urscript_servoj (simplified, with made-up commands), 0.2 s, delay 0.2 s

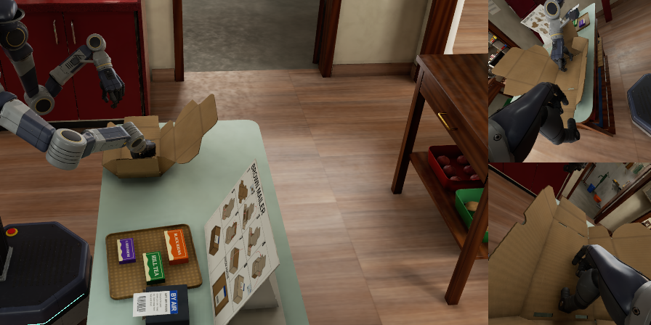R joints 30 72 -111 75 103 -34 -42, 497 -32 742, 1 0 -100, 27 96 1, 34, tips 15 13 109, 15 81 110, 6 43 74, -10 40 66, -22 39 59. L joints 37 16 -10 107 47 -114 -62, 386 233 829, -4 -6 -100, -50 86 -3, 18, tips 17 -25 105, 17 -71 108, 6 -44 72, -10 -40 64, -22 -39 58. Torso joints 529. Base. Camera 598 -1757 2054, 12 79 -60, 99 -13 4
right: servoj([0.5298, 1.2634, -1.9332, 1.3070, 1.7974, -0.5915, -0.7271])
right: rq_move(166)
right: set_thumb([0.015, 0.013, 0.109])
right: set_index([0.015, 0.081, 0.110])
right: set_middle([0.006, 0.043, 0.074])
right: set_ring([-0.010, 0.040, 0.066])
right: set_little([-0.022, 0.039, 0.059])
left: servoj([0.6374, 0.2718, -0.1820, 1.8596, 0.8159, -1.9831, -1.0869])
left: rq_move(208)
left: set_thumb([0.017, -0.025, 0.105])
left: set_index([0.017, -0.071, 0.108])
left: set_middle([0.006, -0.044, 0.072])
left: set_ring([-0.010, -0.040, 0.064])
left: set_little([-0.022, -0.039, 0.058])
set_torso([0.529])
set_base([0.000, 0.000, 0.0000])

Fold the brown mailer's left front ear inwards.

right: servoj([0.5244, 1.2401, -1.9352, 1.2806, 1.8022, -0.5937, -0.7540])
right: rq_move(150)
right: set_thumb([0.015, 0.011, 0.111])
right: set_index([0.014, 0.088, 0.113])
right: set_middle([0.006, 0.043, 0.075])
right: set_little([-0.021, 0.039, 0.059])
left: servoj([0.6356, 0.2760, -0.1827, 1.8556, 0.8160, -1.9826, -1.0844])
left: rq_move(187)
left: set_thumb([0.016, -0.019, 0.106])
left: set_index([0.016, -0.075, 0.107])
left: set_middle([0.006, -0.043, 0.073])
left: set_ring([-0.010, -0.040, 0.065])
left: set_little([-0.021, -0.039, 0.059])
set_base([0.000, 0.000, -0.0002])
